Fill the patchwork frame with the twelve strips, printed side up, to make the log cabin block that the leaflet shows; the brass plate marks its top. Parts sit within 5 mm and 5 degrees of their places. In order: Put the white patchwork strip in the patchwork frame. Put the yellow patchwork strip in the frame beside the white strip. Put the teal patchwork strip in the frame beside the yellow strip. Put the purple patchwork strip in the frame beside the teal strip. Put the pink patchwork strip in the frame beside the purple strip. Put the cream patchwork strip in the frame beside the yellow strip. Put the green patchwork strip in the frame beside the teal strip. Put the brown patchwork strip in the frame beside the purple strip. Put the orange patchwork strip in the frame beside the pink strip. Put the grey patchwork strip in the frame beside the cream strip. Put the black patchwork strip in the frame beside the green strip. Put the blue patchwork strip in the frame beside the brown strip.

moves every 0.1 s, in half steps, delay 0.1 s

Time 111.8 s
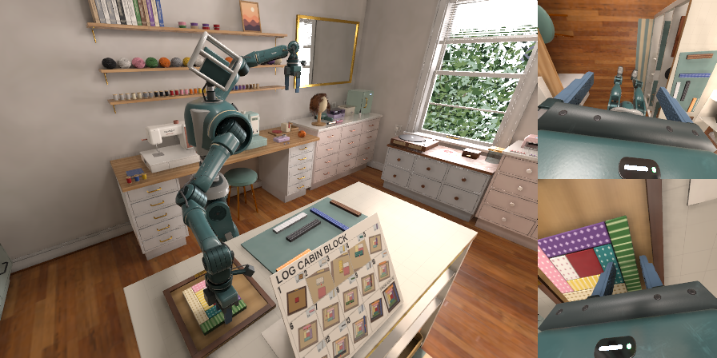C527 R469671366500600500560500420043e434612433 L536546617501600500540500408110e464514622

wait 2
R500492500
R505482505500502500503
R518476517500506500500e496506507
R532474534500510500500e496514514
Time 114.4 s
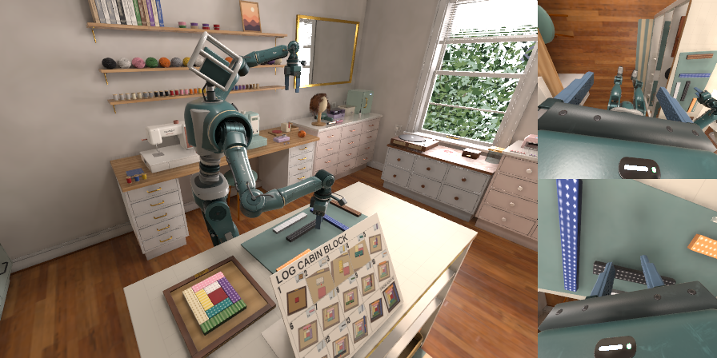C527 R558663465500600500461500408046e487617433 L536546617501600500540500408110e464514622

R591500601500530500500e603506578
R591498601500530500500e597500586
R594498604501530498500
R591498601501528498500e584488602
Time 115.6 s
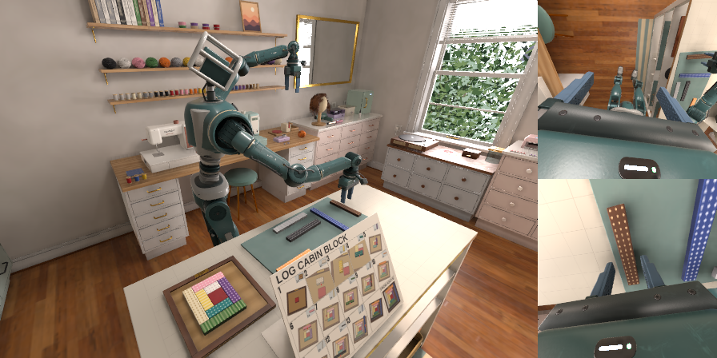C527 R598662509500600500423500436046e529612480 L536546617501600500540500408110e464514622

hold
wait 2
R500514500
R500528500500502500500
R499534502
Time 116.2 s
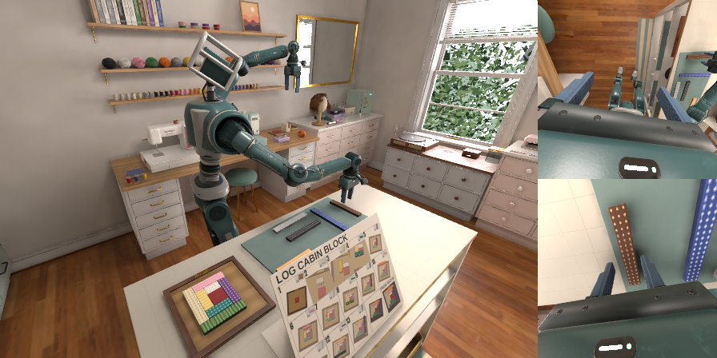C527 R598664509500600500423500436046e529613480 L536546617501600500540500408110e464514622

R500532500
R498528499
R498522499
R500514500
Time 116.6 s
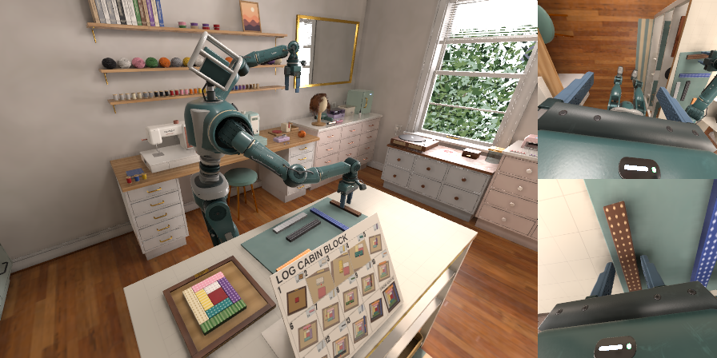C527 R598671509500600500423500436046e528614481 L536547617501600500540500408110e464514622

R500510500
hold
hold
R502500501500500500477
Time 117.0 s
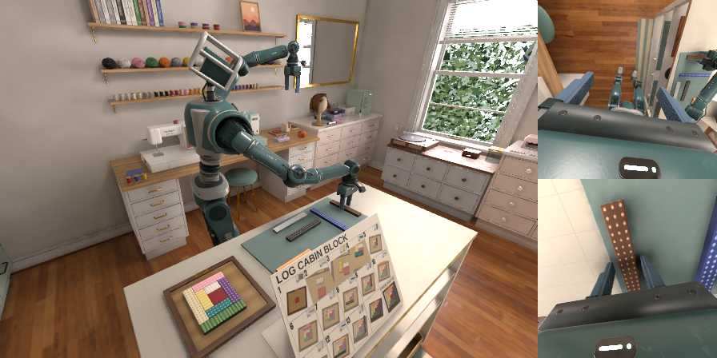C527 R598672509500600500423500436046e528614481 L536546617501600500540500408110e464514622

hold
hold
hold
hold
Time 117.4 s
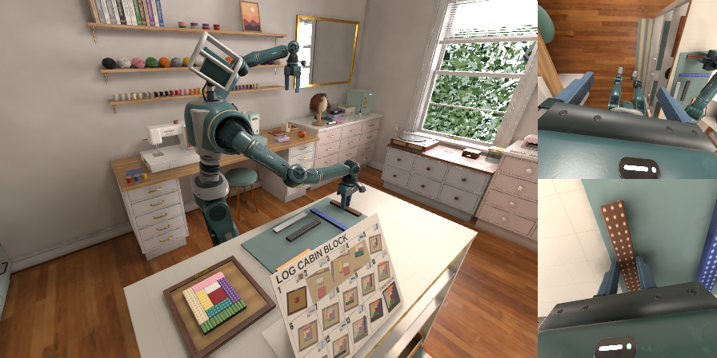C527 R598672509500600500423500436029e528614482 L536546617501600500540500408110e464514622

hold
R500500500500500500493
R500500500500500500504
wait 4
R500488500
R498476499
R495468495
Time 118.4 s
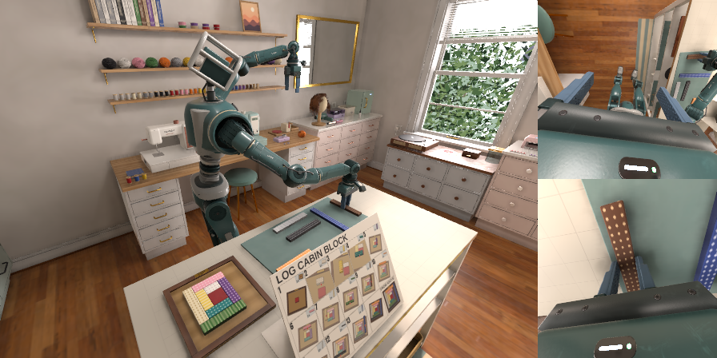C527 R598670509500600500423500436029e529614481 L536547617501600500540500408110e464514622

R489468489
R477472477
R461478462
R440486440e455526423
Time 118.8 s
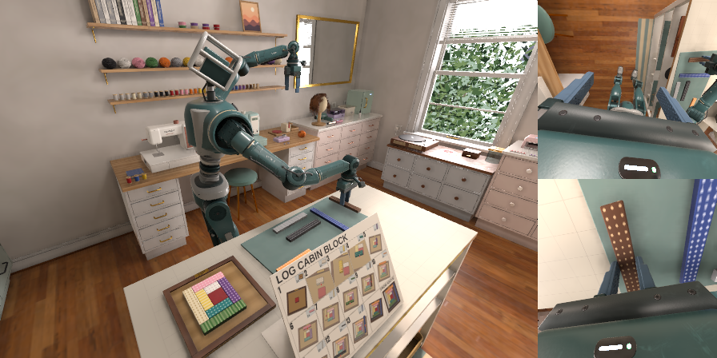C527 R594664506501600500423500436029e527614476 L536547617501600500540500408110e464514622

R423490425501502502500
R410496411
R404500405
R400504404499502502500e410488390
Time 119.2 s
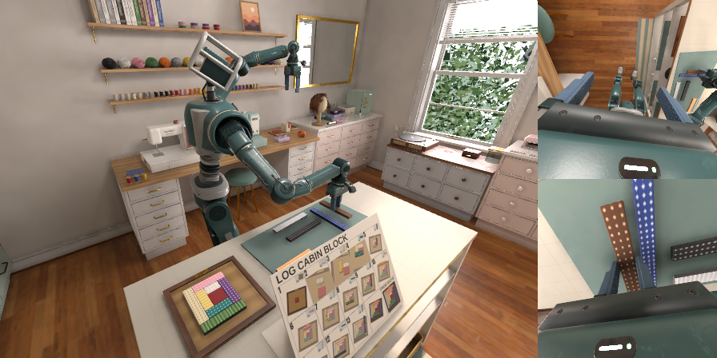C527 R575662487501600500423501437029e510618450 L536547617501600500540500408110e464514622

R402504405e408464390
R408502411501502502500e410452403
R413500416e405472431
R415500417499502502500e397492453
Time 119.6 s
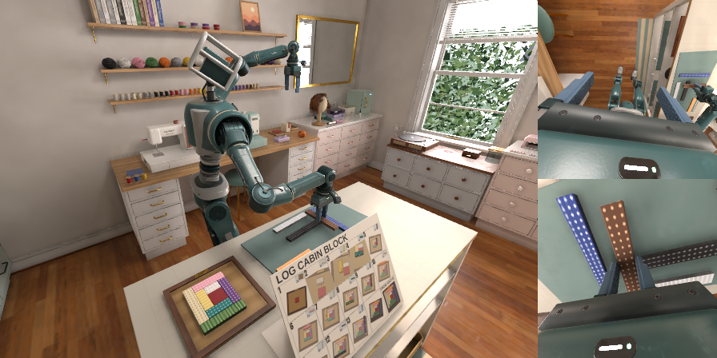C527 R555662469500600501422501437029e490611431 L536546617501600500540500408110e464514622

R415502417e392496464
R412502414e385498475
R405502408499502502500
R402502403e368508505
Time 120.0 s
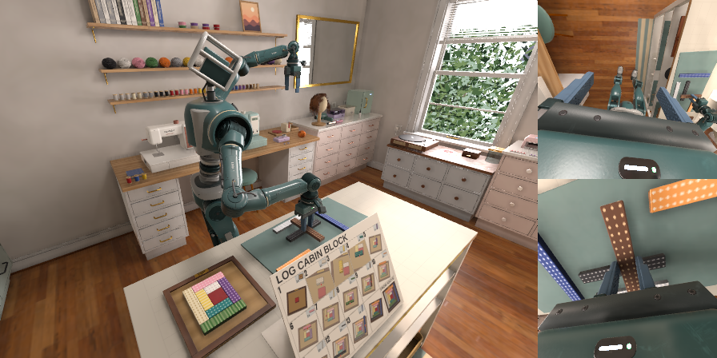C527 R539662454500600501422501437029e472611426 L536547617501600500540500408110e464514622

R400502402e371504517
R398502402498502499500
R397502399e387498533
R397502399498502501500e401506545
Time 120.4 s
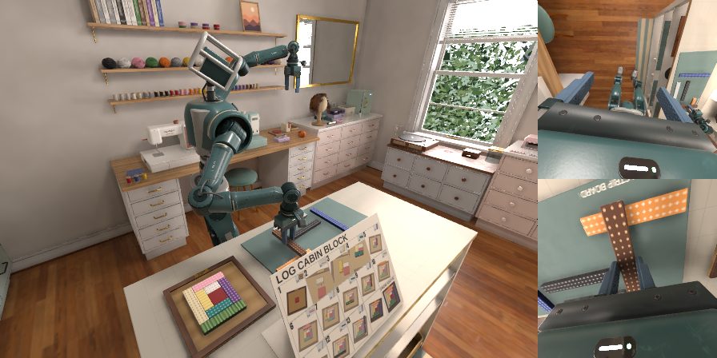C527 R515662431501600501422501438029e439611430 L536547617501600500540500408110e464514622

R398504404499502502500e419516553
R398504404499502502500e434516552
R397504406e446510545
R402502411499502502500e457494530
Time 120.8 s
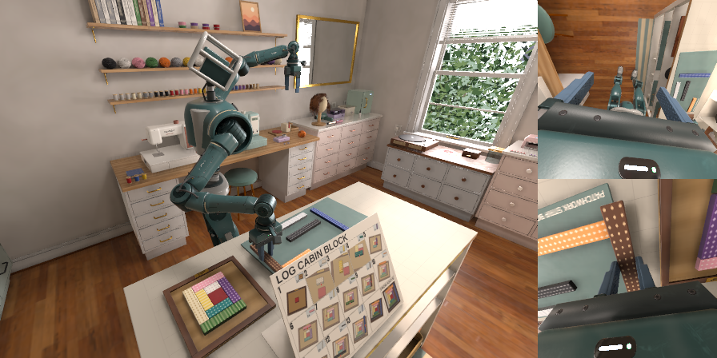C527 R494662411500600500421501438029e424613441 L536546617501600500540500408110e464513622

R412504420e473502524
R429504433e485506519
R445506450
R460504464
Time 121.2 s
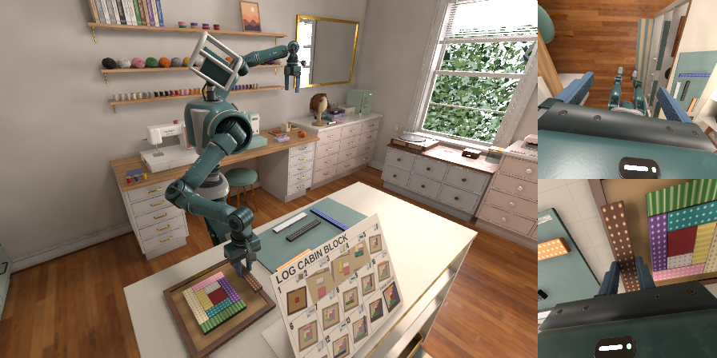C527 R480663397500600500421500439029e421614444 L536546617501600500540500408110e464513622

R475504477
R487504488
R493504494
hold
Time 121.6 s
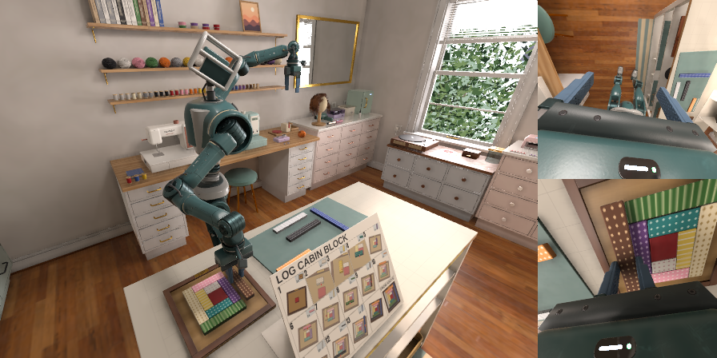C527 R475664393500600500421500439029e419612444 L536546617501600500540500408110e464513622

R500502500
R500502500
hold
hold
hold
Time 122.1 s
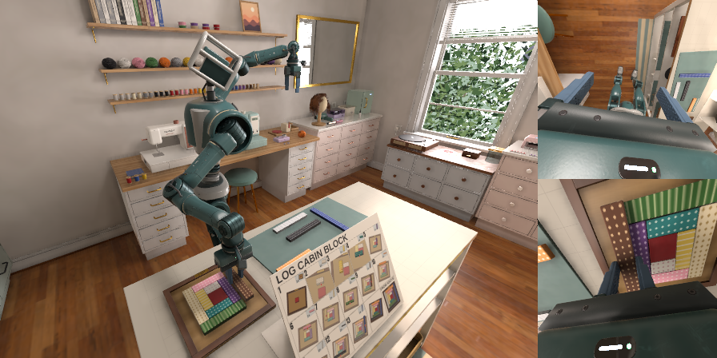C527 R474664393500600500421500439029e419612444 L536546617501600500540500408110e464513622

R503514503
R507526506e509526513
R505526505499500498500e514534518
R501518502e510526515
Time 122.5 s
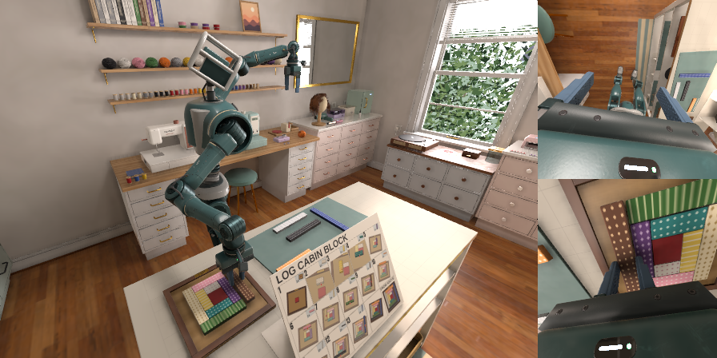C527 R475668393500600500421500439029e420614445 L536546617501600500540500408110e464514622

R498510499e506512508
R497508497
R497504497
R498502499
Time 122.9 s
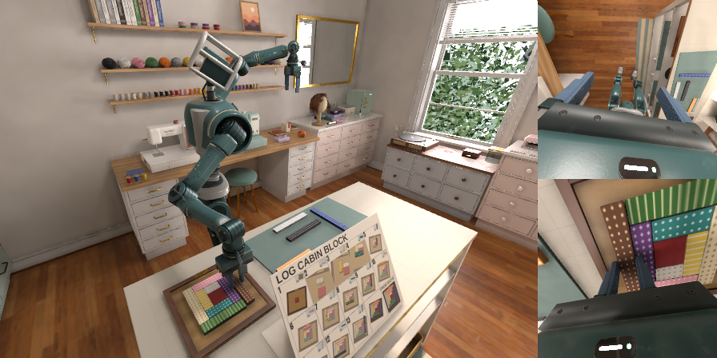C527 R475670393501600499421500439029e421618448 L536547617501600500540500408110e464513622

R500502500
R500504500
R500504500
R500504500502500501514
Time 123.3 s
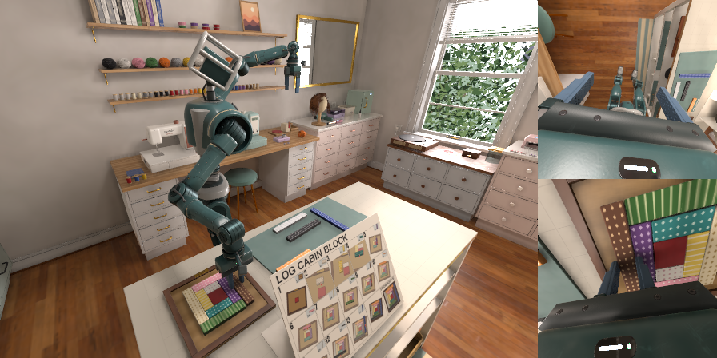C527 R475671393501600499421500439029e421618448 L536546617501600500540500408110e464513622

hold
hold
hold
hold
hold
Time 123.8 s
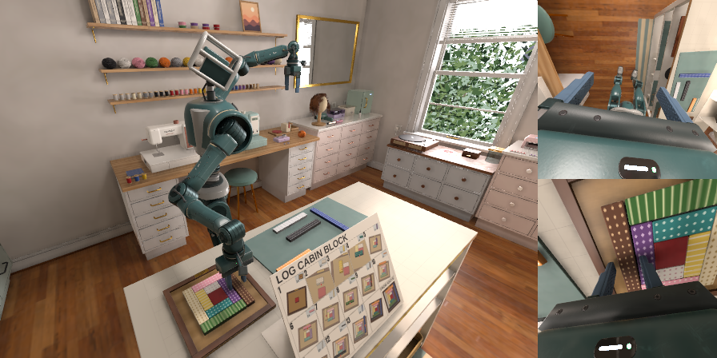C527 R475671393501600500421500439043e422618447 L536547617501600500540500408110e464513622

R498494499
R502484501500498500503
R511476505500490500500
R524474511500480500500
R538478519500466500500
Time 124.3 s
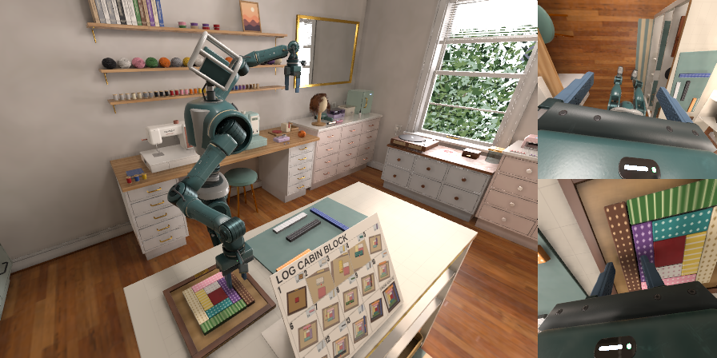C527 R476668393501600500423500437046e421617447 L536546617501600500540500408110e464513622

R551482526500456500500
R558486530500450500500
R561490533500446500500e523496475
R563496534500442500500e528496474
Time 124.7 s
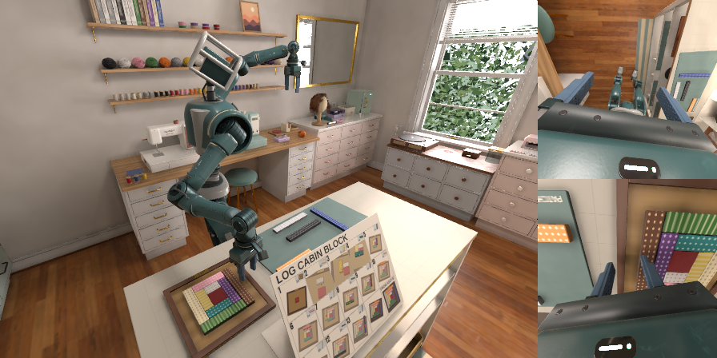C527 R486664399500600500445500417046e423614442 L536546617501600500540500408110e464513622

R566498532500442500500e532494474
R566498532501444498500
R566500532502444499500
R563500534502444501500
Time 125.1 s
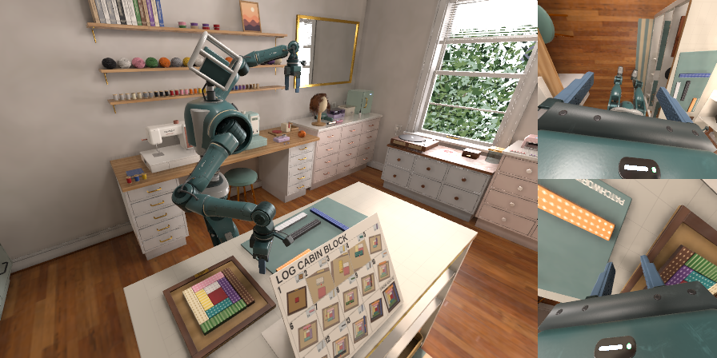C527 R501663407500600500489500401046e432612435 L536547617501600500539500408110e464513622

R565500534500442500500
R565500534501442498500
R564498532501444498500
R557498528500450500500
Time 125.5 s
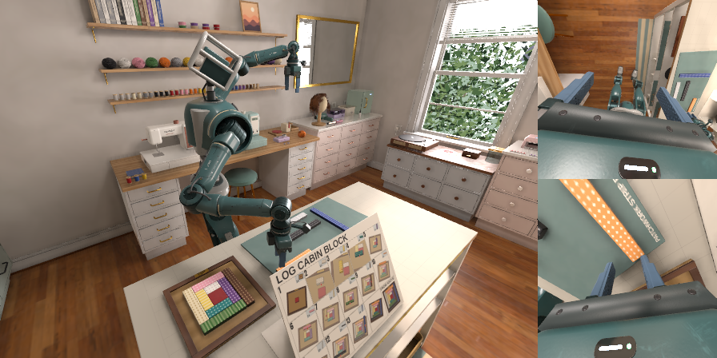C527 R513663413500600500527500404046e439610430 L536546617501600500540500408110e464513622

R549500526500458500500
R538500521500468500500
R527500514502476499500
R516500509502484499500
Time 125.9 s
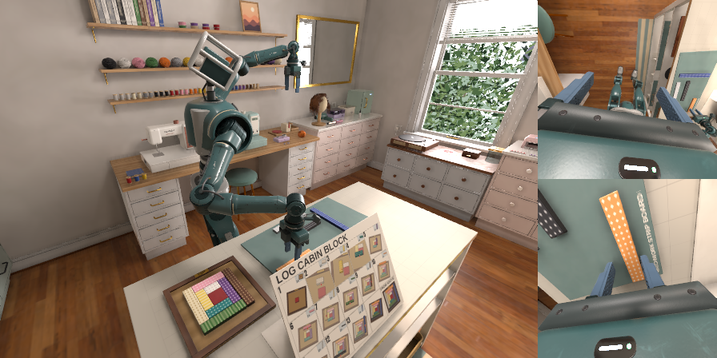C527 R524663419500600499556500417046e448608425 L536546617501600500540500408110e464513622

R511500505500492500500
R505500504500496500500
hold
R500500500
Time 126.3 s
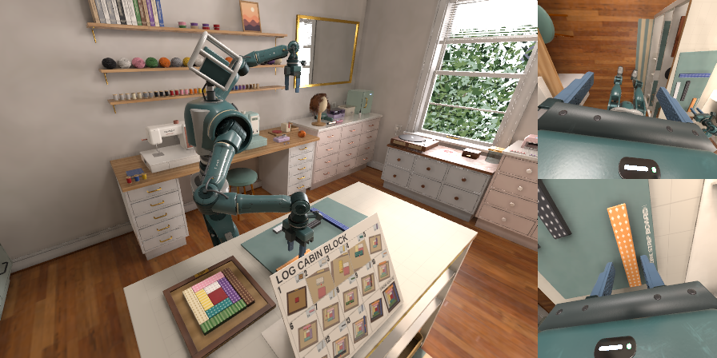C527 R527663420500600500563500422046e451607424 L536546617501600500540500408110e464513622

hold
hold
R501512498e499510504
R499522498
R499528498
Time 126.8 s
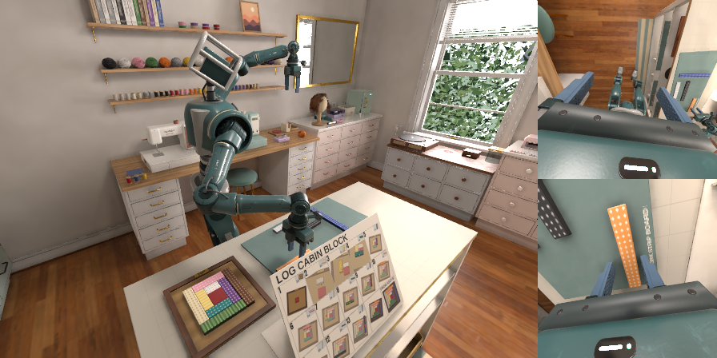C527 R527665420500600501563500422046e451609425 L536547617501600500540500408110e464514622

R501528498
R500524500
R500516500
R500510500
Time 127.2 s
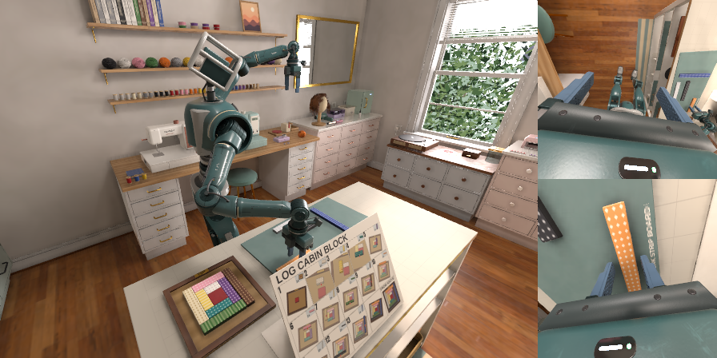C527 R526670420500600501563500422046e451610426 L536546617501600500540500408110e464514622

R500508500
R500506500
hold
hold
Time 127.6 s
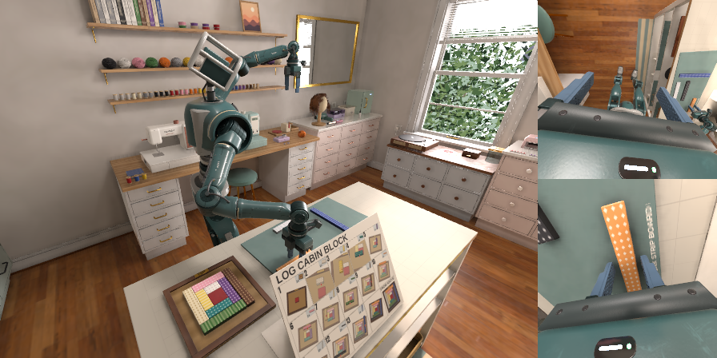C527 R527672420500600500563500422046e451610426 L536547617501600500540500408110e464514622

R500500500500500500478
hold
hold
hold
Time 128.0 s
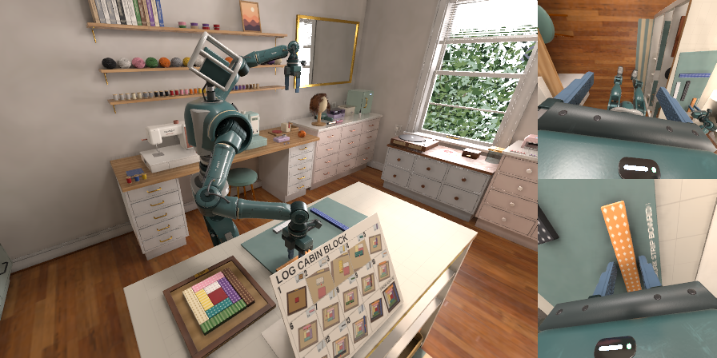C527 R527672420500600500563500422035e451610426 L536546617501600500540500408110e464514622

hold
hold
R500500500500500500493
hold
R500500500500500500504
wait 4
R500490500
R498480499
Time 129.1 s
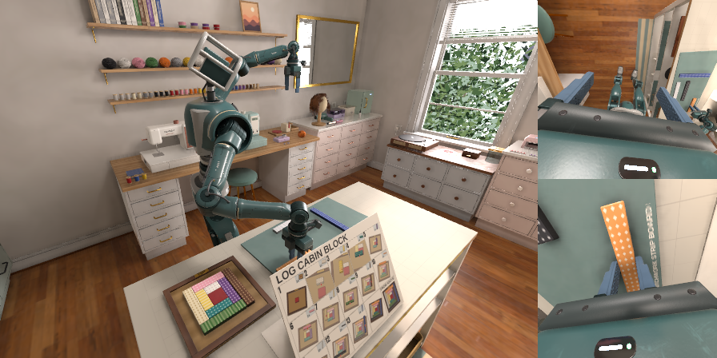C527 R526672420500600501563500422029e451610426 L536546617501600500540500408110e464514622

R494472498
R486470496
R469474494e468502510
R447478490e449518526
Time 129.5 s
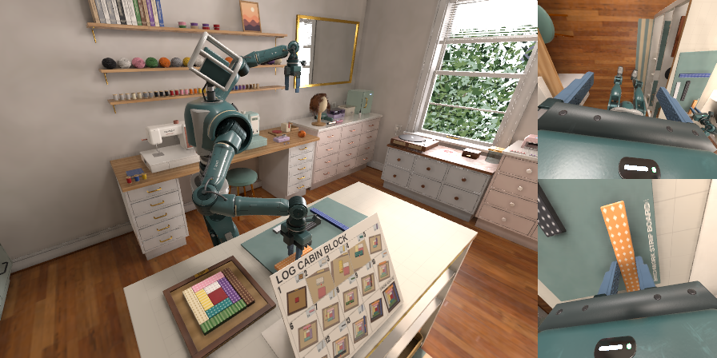C527 R523665419500600500563500422029e448609426 L536547617500600500540500408110e464514622

R417484484500502500500e426520536
R394490477e410522550
R377496473e401510558
R371500473e404510569
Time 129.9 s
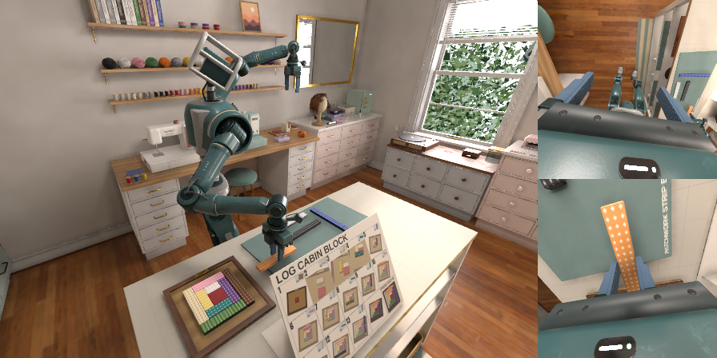C527 R502663414501600500562500422029e429613436 L536546617501600500540500408110e464514622

R365500471499502502500e412510578
R367502472e424510581
R365500471e433502577
R369502472e445500572
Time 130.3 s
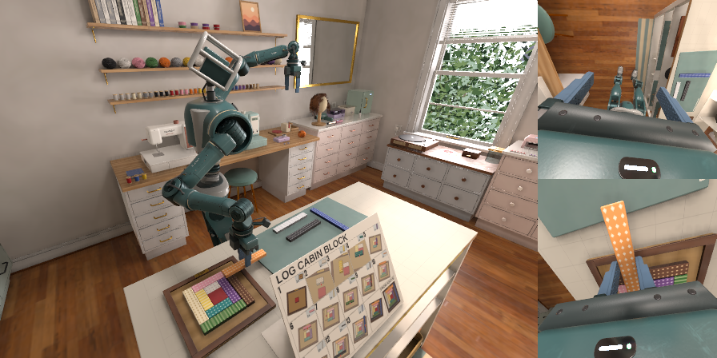C527 R473663408501600500562500421029e413614453 L536547617501600500540500408110e464514622

R380502476e457494559
R400502479e476504549
R422502483e486504536
R443504489e488498522
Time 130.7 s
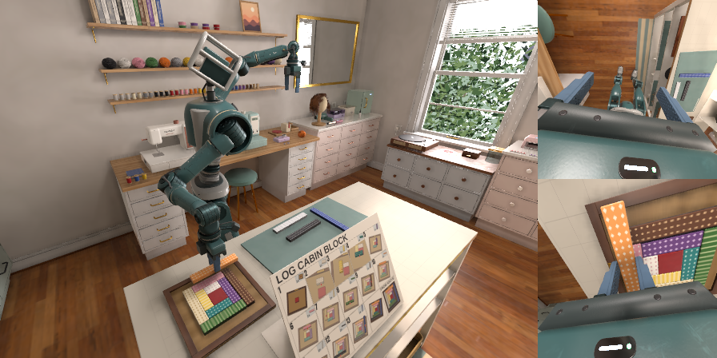C527 R451663404501600500562500421029e406614464 L536546617501600500539500408110e464513622

R463504492499502502500
R479504494
R490504497
R496504499
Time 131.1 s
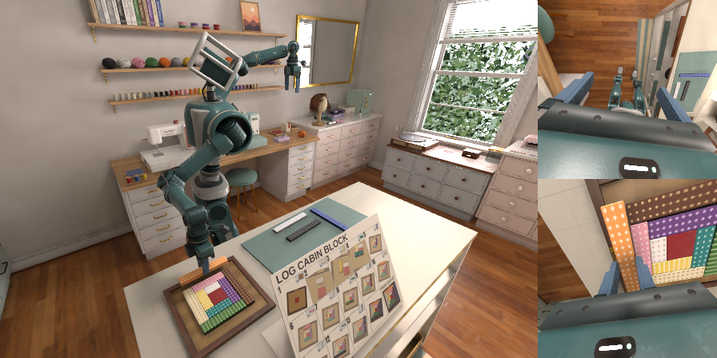C527 R446664402500600500561500421029e405613466 L536546617501600500540500408110e464514622

hold
R500502500
hold
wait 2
R499512502
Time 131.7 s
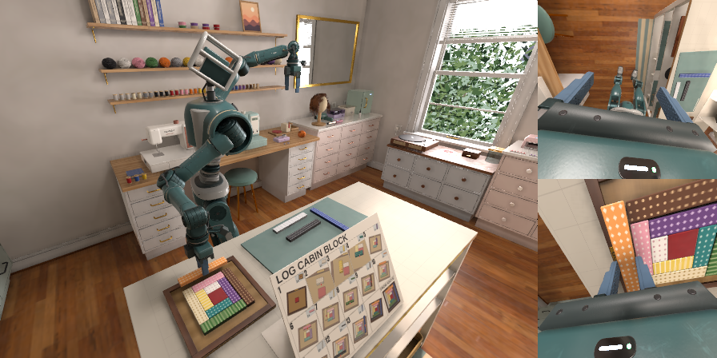C527 R446664402500600500561500421029e405613466 L536546617501600500540500408110e464514622

R498524501501498498500
R498524501
R500516500
R502510499
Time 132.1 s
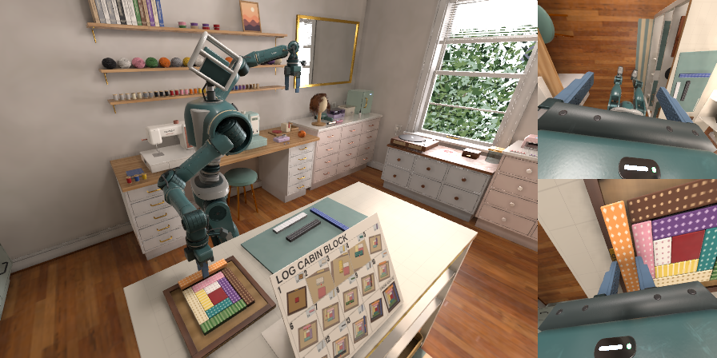C527 R445668402501600500561500421029e405614467 L536546617501600500540500408110e464514622

R503506497
R503504497
R501504498
R500504500
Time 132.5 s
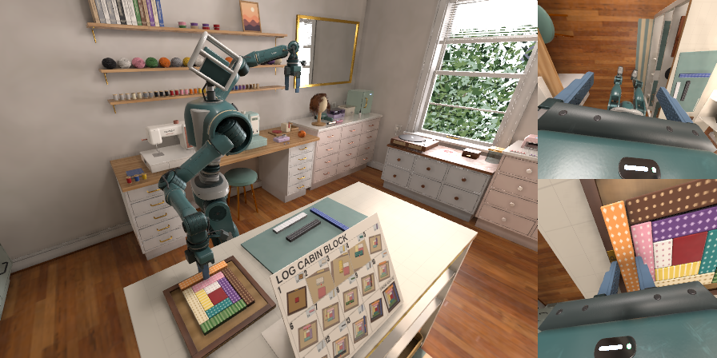C527 R446670402501600500562500421029e405615467 L536546617501600500540500408110e464514622

R500504500
R500504500
R500502500500500500514
hold
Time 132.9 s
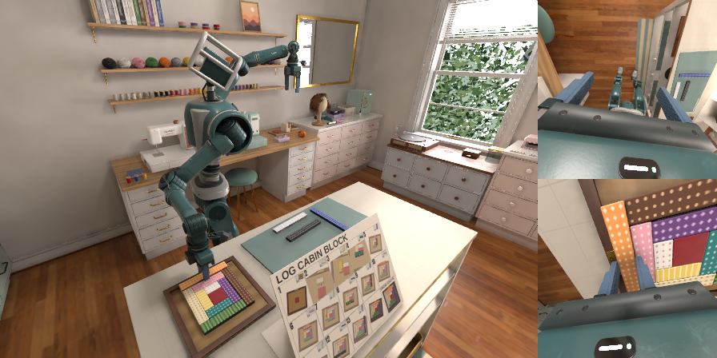C527 R446671402501600500561500421029e406615467 L536546617501600500540500408110e464514622

R500500500
hold
hold
hold
R502490501
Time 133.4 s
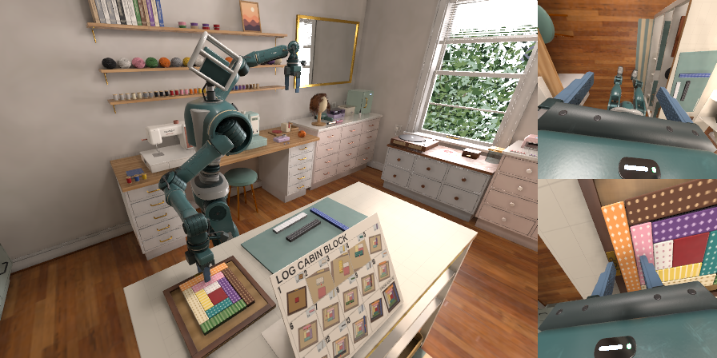C527 R446671402501600500561500421043e406615467 L536546617501600500540500408110e464514622

R506482502500500500503
R520476510e503502497
R540474519e507508496
R566476532e515512492
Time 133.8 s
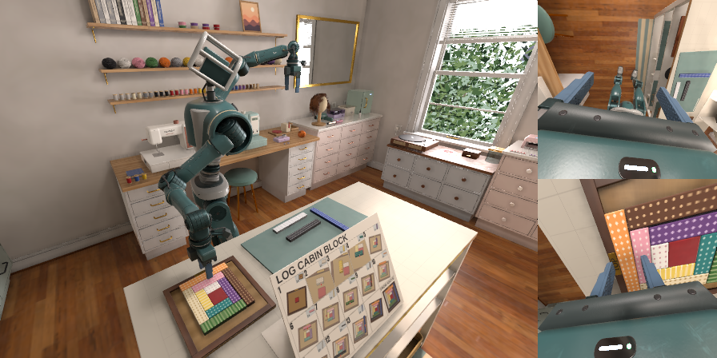C527 R449667403501600500561500421046e406615466 L536546617501600500540500408110e464514622

R585480544499498502500e523518485
R599486556e531528484
R607492564e538534481
R607496571e546536482
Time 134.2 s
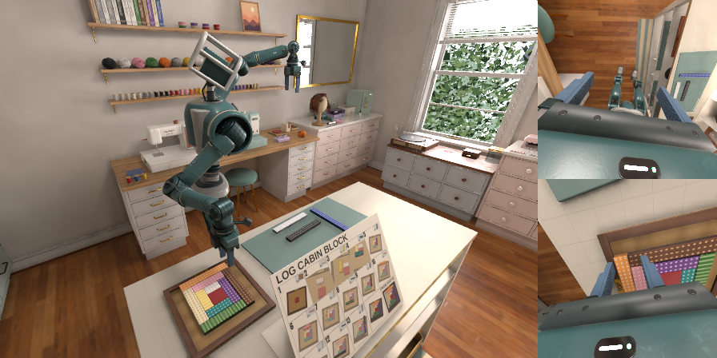C527 R470663415500600499562500422046e412621463 L536546617501600500540500408110e464514622

R602498574502498499500e542524474
R597498576e536506458
R596498582e539500448
R590500587500498500500e548498445
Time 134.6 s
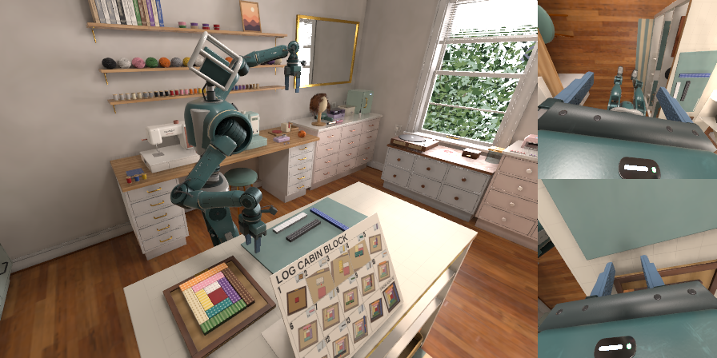C527 R491662432500600500563500422046e421624455 L536546617501600500540500408110e464514622

R589500591e561496438
R586500594e572486426
R581498597e586482426
R576498602501498498500e603474427
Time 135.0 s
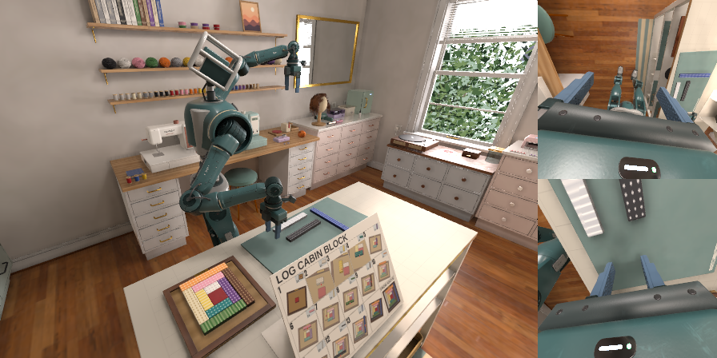C527 R508663449499600499563500423046e432623444 L536546617501600500540500408110e464514622

R572500602e621468429
R561500595502498499500e622470446
R550500582e611480472
R538500564e585494492
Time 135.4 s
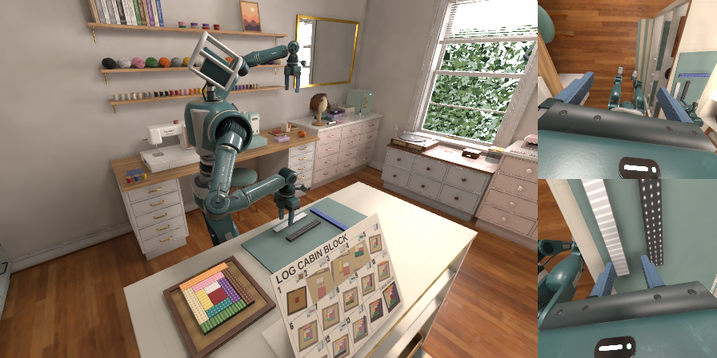C527 R523662472500600499565499424046e462616428 L536546617501600500540500408110e464514622

R526500549
R518500532
R511500520
R506500510
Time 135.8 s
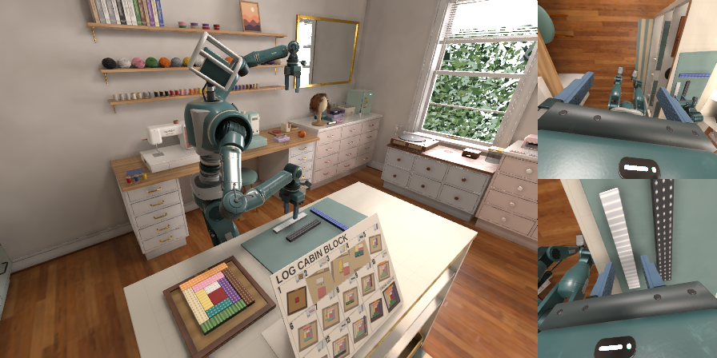C527 R527663479500600500564500423046e470617429 L536546617501600500540500408110e464514622

hold
R501500502
hold
R500500500
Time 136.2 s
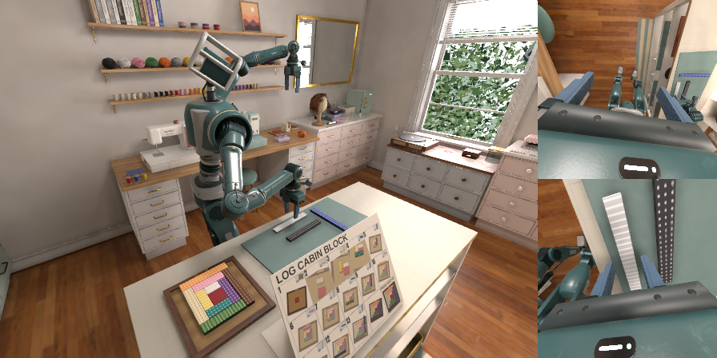C527 R527662480500600500564500423046e472617430 L536547617501600500540500408110e464514622

hold
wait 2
R498512499500498500500
R498526499
R499532498
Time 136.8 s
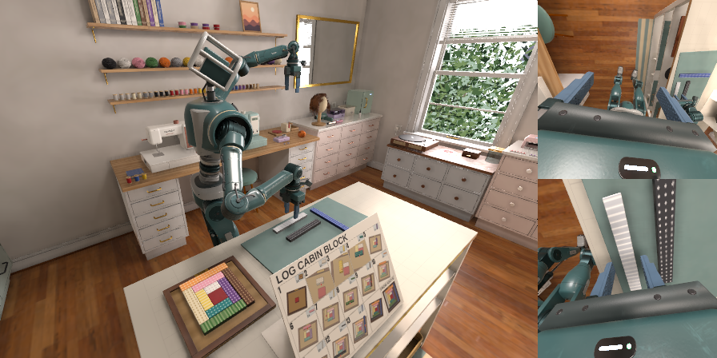C527 R527664480500600500565500424046e471618430 L536547617501600500540500408110e464514622

R498532499
R498526499
R498518499
R500514500
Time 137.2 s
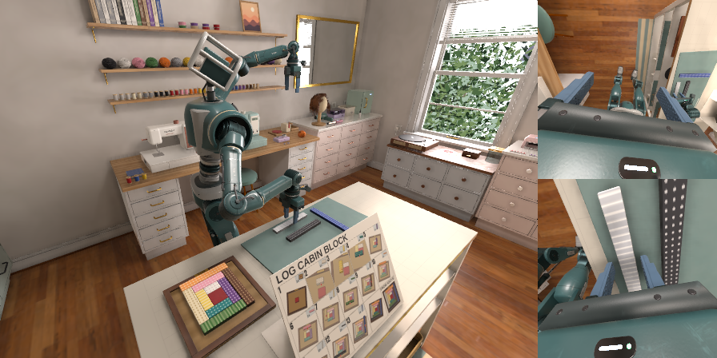C527 R527670480500600500565500424046e470618430 L536546617501600500540500408110e464514622

R500510500
hold
R500502500
R500500500500500500477
